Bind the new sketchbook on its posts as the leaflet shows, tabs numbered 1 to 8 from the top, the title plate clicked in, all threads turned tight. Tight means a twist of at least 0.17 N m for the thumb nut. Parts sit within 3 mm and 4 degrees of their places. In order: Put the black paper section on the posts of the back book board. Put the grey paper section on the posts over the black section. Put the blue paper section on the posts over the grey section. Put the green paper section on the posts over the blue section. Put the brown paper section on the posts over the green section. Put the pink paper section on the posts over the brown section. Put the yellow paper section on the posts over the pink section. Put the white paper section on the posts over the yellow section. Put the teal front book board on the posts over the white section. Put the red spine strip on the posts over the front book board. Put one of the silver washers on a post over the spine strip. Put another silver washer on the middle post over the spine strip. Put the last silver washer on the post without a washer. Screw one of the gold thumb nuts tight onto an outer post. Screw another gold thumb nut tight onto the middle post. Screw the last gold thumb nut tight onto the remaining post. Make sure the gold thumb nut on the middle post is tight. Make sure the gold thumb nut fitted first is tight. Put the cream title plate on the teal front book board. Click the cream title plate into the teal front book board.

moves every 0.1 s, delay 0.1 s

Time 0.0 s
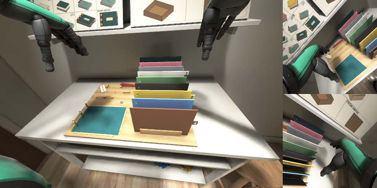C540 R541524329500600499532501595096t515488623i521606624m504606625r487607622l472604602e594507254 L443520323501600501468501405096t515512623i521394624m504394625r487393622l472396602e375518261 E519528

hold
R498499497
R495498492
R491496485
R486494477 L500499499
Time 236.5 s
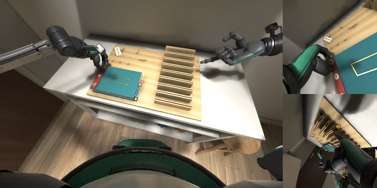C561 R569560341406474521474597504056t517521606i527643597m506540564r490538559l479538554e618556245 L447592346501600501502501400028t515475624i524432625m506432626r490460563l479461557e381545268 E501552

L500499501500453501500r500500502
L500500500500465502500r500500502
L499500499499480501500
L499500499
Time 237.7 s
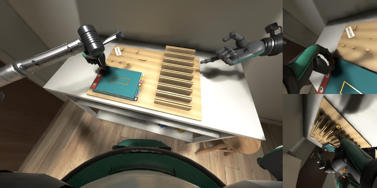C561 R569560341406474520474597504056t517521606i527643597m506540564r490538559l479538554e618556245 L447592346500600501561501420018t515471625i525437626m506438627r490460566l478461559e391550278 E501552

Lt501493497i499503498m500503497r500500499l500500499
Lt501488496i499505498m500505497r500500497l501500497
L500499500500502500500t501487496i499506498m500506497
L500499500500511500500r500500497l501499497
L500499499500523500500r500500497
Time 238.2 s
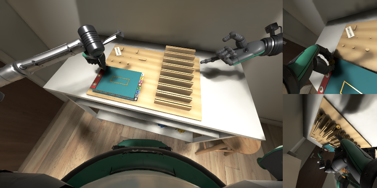C561 R569560341406474521474597504056t517521606i527643597m506540564r490538559l479538554e618556245 L447592346500600501558501419017t515470624i524437625m506438625r490460563l479461556e389550277 E501552

L500499499500535499500l500500498
L500500499500544499500i499506499r500500497l500500498e475482472
L500500498500548500500
L500500498500549500500r500499497l500499498
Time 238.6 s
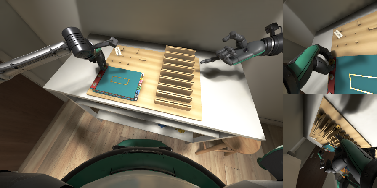C561 R569560341406474520474597504056t517521606i527643597m506540564r490538559l479538554e619556245 L447592346500600501508500400017t515469624i524437625m506438625r490460560l479460554e380544267 E501552

L500501498499548499500
L500501498499547499500
L500501498499546499500i499508498m500507498r499499498l500499499
L500500498499546499500
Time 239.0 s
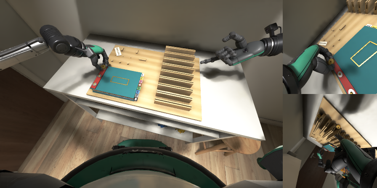C561 R569561341406474521474597503056t517521606i527643597m506540564r490538559l479538554e618556245 L446592346500600500443500418017t515469624i524436626m506437625r490459557l479459552e377541263 E501552

L500501499499548499500
L499501499499549499500
L499500499499549500500
L499500499500549500500e525506533
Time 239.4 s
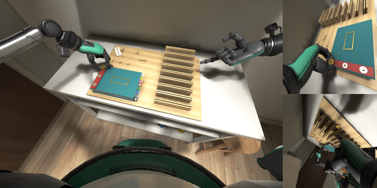C561 R569561341406474521474597504056t517521606i527643597m506540564r490538559l479538554e618556245 L446592346501600500404501472017t515469624i524437626m506438625r490458556l478458551e383545271 E501552

L499500500500550500500
L498500500500549500500
L498500500499543501500
L498500500500535501500
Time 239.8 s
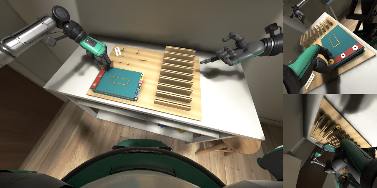C561 R569561341406474521474597504056t517521606i527643597m506540564r490538559l479538554e618556245 L446592346501600499409501541017t515469624i524437626m506438625r490458556l478458551e396546285 E501552

L498500500500521501500
L498500500500508501500
hold
hold
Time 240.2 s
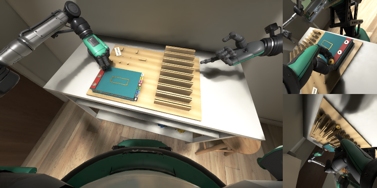C561 R569561341406474521474597504056t517521606i527643597m506540564r490538559l479538554e618556245 L446592346500600499423501564017t515469624i524437626m506438625r490458556l478458551e400546289 E501552

L498500500500498500500t501491498i499506498m500506498r500499500
L498500500500495500500t500496499i499503499m500502499
L498500499500486501500t500501500i500499500m500499500r500501500e487498491
L498500499501475501500i500499500m500499500r500501500
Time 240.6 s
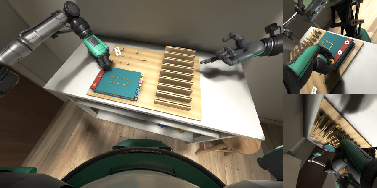C561 R569561341406474521474597504056t517521606i527643597m506540564r490538559l479538554e618556245 L446592346500600499418501557019t514470624i524436626m506436626r490458556l478458551e398545288 E501552

L498500499501461500500t501502500i500498500m500499500
L499499500501449500500t501502500i500498500m500499500
L500499500500443500500t500503500i500496500m500498499e464494460
L501499499501443500500t500502500m500499499
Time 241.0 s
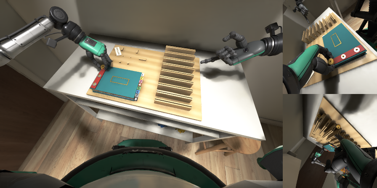C561 R569560341406474520474597504056t517521606i527643597m506540564r490538559l479538554e618556245 L446592346499600499400499495024t515472624i524433626m506433626r490459556l478458551e386545275 E501552

L501499499501446499500
L502499499501450499500t500501500m500498500r500501502l500501503
L502498499501453499500m500499500r500501506
L502499499501454500500r500500505l501503504
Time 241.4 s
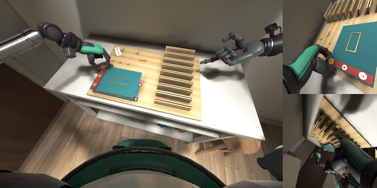C561 R569561341406474520474597504056t517521606i527643597m506540564r490538559l479538554e618556245 L446592346500600499430499429027t515474624i524431626m506431625r490460559l478459554e378541264 E501552

L501500499501454500500r500500503l501502503
L501499500501451500500t500501500r500500502l501501503
L501498501501448500500i499501500r500500502
L501498501501445500500r500500502l500500502
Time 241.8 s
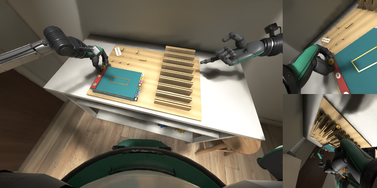C561 R569561341406474520474597504056t517521606i527643597m506540564r490538559l479538554e618556245 L446592346501600500492500400028t515474624i524431626m506431625r490460563l479461557e379544266 E501552

L501499501501445500500r500500502l500500502
L501500500501454501500r500500502e527515531
L500500500500465501500
L500500500499481501500
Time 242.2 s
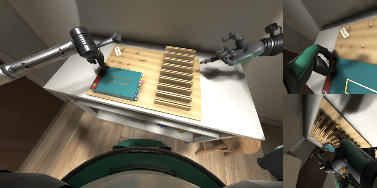C561 R569561341406474521474597503056t517521606i527643597m506540564r490538559l479538554e618556245 L446592346501600502555501417028t515475624i523432626m506431625r490460566l479461559e389550277 E501552

L500499499499493501500
hold
hold
Lt500498500i500504500m500503500
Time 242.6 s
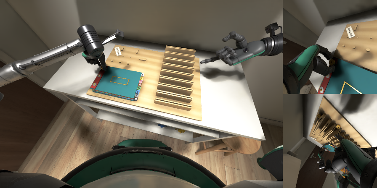C561 R569560341406474520474597504056t517521606i527643597m506540564r490538559l479538554e618556245 L446592346500600501561501420028t515475624i523432626m506431625r490460566l479461559e390550278 E501552

Lt500496500i500506500m500505500
Li500506500m500505500
L500500500t500497501i500506500m500505500
Lt500501500i500501499m500505500
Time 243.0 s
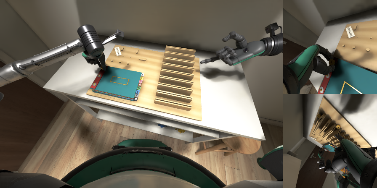C561 R569560341406474521474597504056t517521606i527643597m506540564r490538559l479538554e618556245 L446592346500600501560501420020t515472625i524438626m506437626r490460566l479461559e390550278 E501552

Lm500505500
Lt501494499i500505499m500501499
Lt501489498i499507499m500502498r500500497l500499498
L501500499500502500500t501490498l501500497
L500500500500511500500t501490497m500504498r500500497l501499497
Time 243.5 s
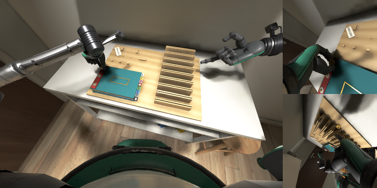C561 R569560341406474521474597504056t517521606i527643597m506540564r490538559l479538554e618556245 L446592346500600501560501420018t515471624i524439626m506438625r490459564l478461558e390550278 E501552

L500500500500523500500t501491498r500500497l501499498
L500500499500535499500l500500498
L501500499500544499500r500500497l500500498
L501501499500548499500
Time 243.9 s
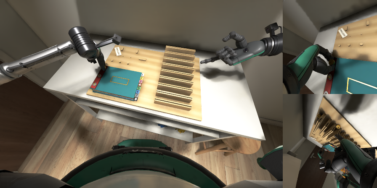C561 R569560341406474520474597504056t517521606i527643597m506540564r490538559l479538554e618556245 L447592346500600501526500403017t515471624i524439626m507438625r490460561l479460555e382546269 E501552

L501501498499549500500t500489497i499507498m499505498r500499497l500499498e482483477
L501501498499548500500t501488497m499506498l500499498
L501501498500547499500i499508498r500499498l500499498
L501501498500546498500r500499498
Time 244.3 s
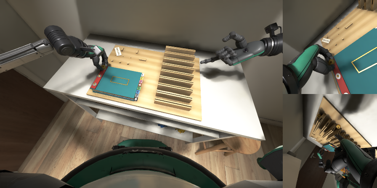C561 R569561341406474520474597504056t517521606i527643597m506540564r490538559l479538554e618556245 L447592346500600500457500410016t515470624i524439626m506438625r490459558l478459552e377541263 E501552

L500501498499546499500l500499499
L500500498499548499500i498508497m501507497r499499499
L500500498499549499500
L500500498499549499500
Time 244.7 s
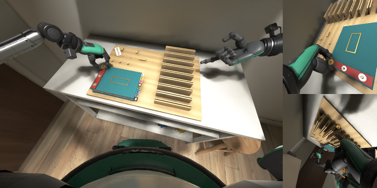C561 R569561341406474521474597503056t517521606i527643597m506540564r490538559l479538554e618556245 L447592346500600500410500456016t514470624i524440626m506438625r490458556l478458551e381544268 E501552

L500500498499549500500
L499500499500550500500e529504535
L499500499500549500500
L499499499500543500500
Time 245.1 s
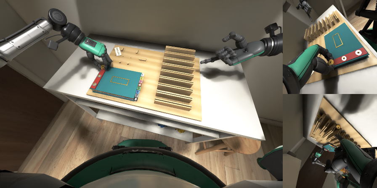C561 R569560341406474521474597503056t517521606i527643597m506540564r490538559l479538554e618556244 L447592346501600500403501526016t514470624i524440626m507438625r489458556l478458551e392546282 E501552

L499499499500535501500t502489497i499506498m499506498
L499499499500521501500t502490497i499505498
L499499499499508500500t501491498i499505499m500505499
Lt501490497r500499500
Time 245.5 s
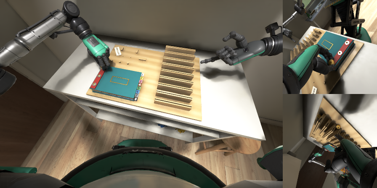C561 R569560341406474521474597503056t517521606i527643597m506540564r490538559l479538554e618556244 L447592345500600499422501563017t515471624i523440625m506438625r489458556l478458551e400546288 E501552

Lt501488497i499506498m500506498
L499500499t501489497i499505498m500505498
L499500499500499501500t501496499i500502499m500502499
L499500499501496501500t500501500i500499500m500499500r500501500
L499499499501488500500t500501500i500499500m500499500
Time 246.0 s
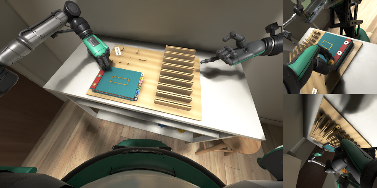C561 R569560341406474521474597504056t517521606i527643597m506540564r490538559l479538554e618556244 L447592345500600499422501563018t514471624i524440626m506437625r490457556l478458551e399546288 E501552

L499499499500478500500t500502500i500498500m500498500
L500500499500464500500t501502500i500497500m500498500e473499476
L500500500501452500500t501504500i500495500m500496500
L500499500501445500500t501502500i500494500r500501504l500500503
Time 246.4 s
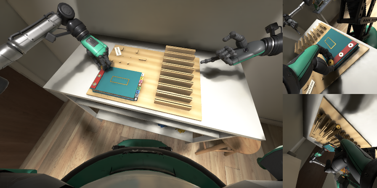C561 R569560341406474520474597504056t517521606i527643597m506540564r490538559l479538554e618556245 L446592345500600499404500528023t514474624i524437626m506435626r490458556l478458551e389546279 E501552

L500499499500443500500l501502505
L501499499501446499500r500501507l500501503
L501499500501450499500l501502504e480487472
L501499500501452499500t500499500r500501505l501501504
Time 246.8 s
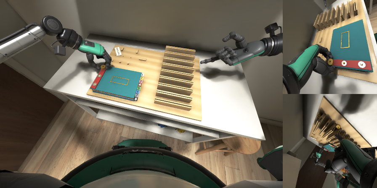C561 R569560341406474520474597504056t517521606i527643597m506540564r490538559l479538554e618556245 L446592346500600499408499460029t515475624i524432626m506431626r490459561l478460555e380544268 E501552

L501499500501453500500r500500502l501501503
L501499499501453500500r500500501l500500502
L501499500501450500500
L501499501501447500500
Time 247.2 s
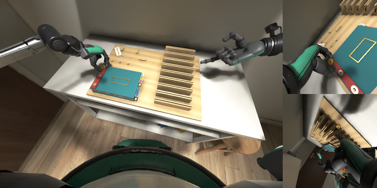C561 R569560341406474520474597504056t517521606i527643597m506540564r490538559l479538554e618556245 L446592345500600500462500407028t515475624i524432626m506431626r490460566l479461559e377541263 E501552

L500499502501445500500
L500499501501445500500
L500500501500453501500
L500500500500464501500
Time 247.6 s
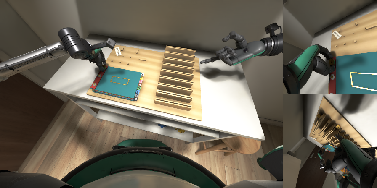C561 R569560341406474521474597504056t517521606i527643597m506540564r490538559l479538554e618556245 L446592346501600502538501407028t515474624i524432626m506431626r490460566l478461559e386549274 E501552

L500500499499479501500
L500500499
hold
L500500500500500500500
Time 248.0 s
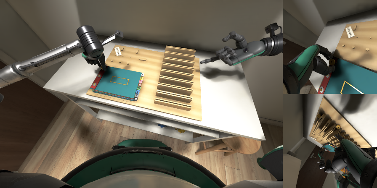C561 R569560341406474521474597504056t517521606i527643597m506540564r490538559l479538554e618556245 L446592346500600501560501420028t515474624i524432626m506431626r490460566l478461559e390551278 E501552

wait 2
Lt500498500i500503500m500503500
Lt500495500i500506500m500506500
Li500506500m500506500
Lt500495500i500506500m500506499
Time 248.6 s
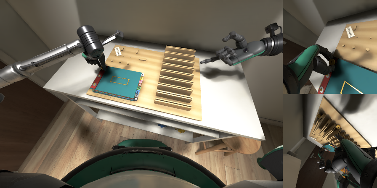C561 R569560341406474521474597504056t517521606i527643597m506540564r490538559l479538554e618556245 L447592346500600501560501420020t515472625i524436626m506436626r490460566l478461559e390551278 E501552

Lt500501500i500502500m500506500
Lt500496499i500503499m500503499
Lt501490497i499505498m500504497r500500498l501500498
Lt501487496i499506498m500504497r500500497
L500500499500501500500t501488497m500505498l501500497
L500500499500510500500t501488497i499506498m500506498r500500497
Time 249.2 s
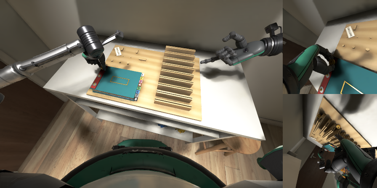C561 R569560341406474521474597504056t517521606i527643597m506540564r490538559l479538554e618556245 L446592346500600501560501420017t515470624i524438626m506438625r490460563l479461557e390551277 E501552

L500500500500521500500r500500497l501500498
L500500500499534500500i499507498l500500498e478485479
L500500500499543500500r500500497l500500498
L500501500500548499500t500487497l500500498
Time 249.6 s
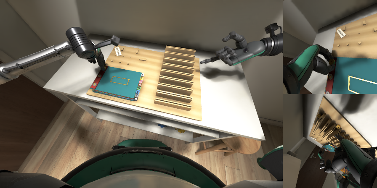C561 R569561341406474520474597504056t517521606i527643597m506540564r490538559l479538554e618556245 L446592346500600500519500402017t516470624i524438625m506439625r490460560l479461554e383546270 E501552

L500501499500549499500r500499497l500499498
L500501499500548499500l500499498
L500501500500547499500m500507497
L500501500500547499500
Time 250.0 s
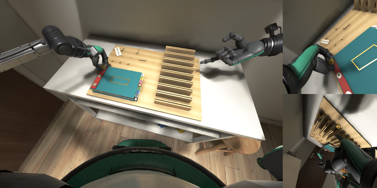C561 R569561341406474520474597504056t517521606i527643597m506540564r490538559l479538554e618556245 L446592346500600500452500413017t515470624i524438626m506438625r490459557l478460552e377542262 E501552

L501501500499547499500r500499499l500499499
L501501500499547500500
L501501500500548500500
L500501500500549499500t501487496r499498499e520508528
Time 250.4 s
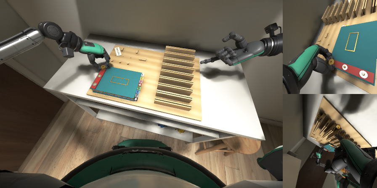C561 R569561341406474521474597504056t517521606i527643597m506540564r490538559l479538554e618556245 L446592347500600500407500462017t515470625i524438626m506438625r490458556l478459551e381544268 E501552

L500501500499550499500
L500501500499550500500
L500501500500549500500
L500500500500544500500
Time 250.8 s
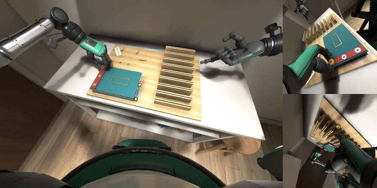C561 R569561341406474521474597504056t517521606i527643597m506540564r490538559l479538554e618556245 L447593347501600499405501532017t516470624i524438626m507439625r490457556l478458551e393547282 E501552

L500500499500536501500
L500500499500523501500t501488497m499505499e518495516
L500500500500510501500
Lt500490498i499506499m500504499
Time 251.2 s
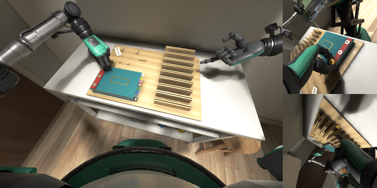C561 R569561341406474521474597504056t517521606i527643597m506540564r490538559l479538554e618556245 L447593346501600499423501564017t516470624i524438626m506439626r490457556l478458551e400546289 E501552

Lt500491497i499506498
Lt500491498i499505499m500503499
L499500500500499500500t500496499i499502499m500501499
L499500500500497500500t500500501i500499500m499500500
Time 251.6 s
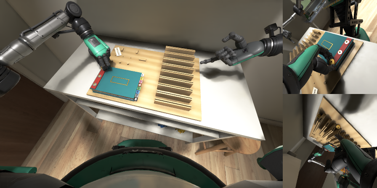C561 R569561341406474521474597504056t517521606i527643597m506540564r490538559l479538554e618556245 L447593346500600499423501563018t516471624i524437626m506438626r490457556l478458551e400546289 E501552

L500500500500489500500t500501500i500499500m500499500
L500500499500479500500t500502500i500499500m500499500
L500500499500466500500i500498500m500498500
L500499499500454500500t500503500i500496500m500496500e465499467
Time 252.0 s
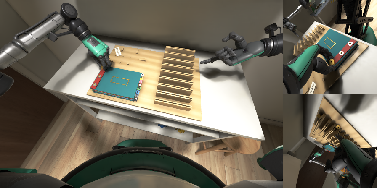C561 R569561341406474520474597503056t517521606i527643597m506540564r490538559l479538554e618556245 L447593346500600499407500538022t516473625i524436626m506437626r490457556l478458551e394547284 E501552

L500499499500446500500i500495500m500495500r500502504l500501504
L500499498500444500500t500501500i500497500r500501503l500501503
L501499499501446500500r500502506l501502506
L501499499501450499500r500501504l501500503
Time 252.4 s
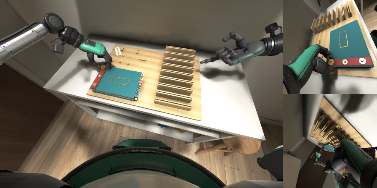C561 R569560341406474520474597504056t517521606i527643597m506540564r490538559l479538554e619556245 L447592346500600499408499461028t516475625i524431626m506432626r490459560l478460555e381544269 E501552

L501499499501452499500r500500504l500500503
L500499499501453500500t499500500r500500502l500500502
L501499500501453500500r500500502
L501500500500451500500r500500502
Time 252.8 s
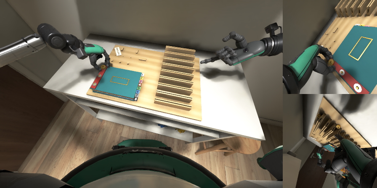C561 R569560341406474520474597504056t517521606i527643597m506540564r490538559l479538554e618556245 L447592346500600500453500412028t515475625i524431626m506432626r490459564l478460558e377542263 E501552

L501500501500448500500r500500502l501500501
L500499501501445500500
L499499501501444501500r500501501e525517531
L499500500500451501500
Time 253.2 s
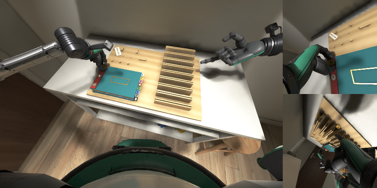C561 R569560341406474521474597504056t517521606i527643597m506540564r490538559l479538554e618556245 L447592346502600501518501402028t515475625i524431626m506432626r490459566l479460559e381546268 E501552

L500500500500462501500l500501500
L500501500500478501500
L500500500499491501500
hold
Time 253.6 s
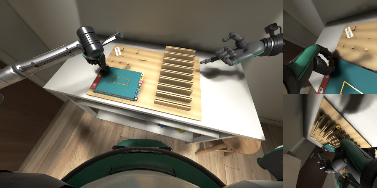C561 R569561341406474521474597504056t517521606i527643597m506540564r490538559l479538554e618556245 L447593346500600501560501420028t515475625i524431626m506432626r490460566l478461559e390551278 E501552

hold
hold
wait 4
Lt500494500i500506500m500506500
L501501500i500507500
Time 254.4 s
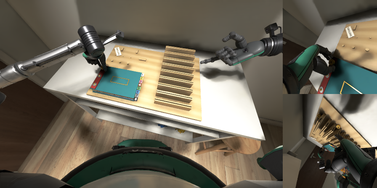C561 R569561341406474521474597504056t517521606i527643597m506540564r490538559l479538554e618556245 L447592346500600501560500420026t515474625i524433626m506433626r490460566l478461559e391551278 E501552

Lt500494499i500507499m500506499
L500500499t500499499i499507499m500502499
Lt501496499i499503499m500503499
Lt501491498i499504499m500505498r500499498l501499499
Lt501487497i499506498m500507498r500500497l501500497
Lt501490497i499505498m500505498r500500497l501500497
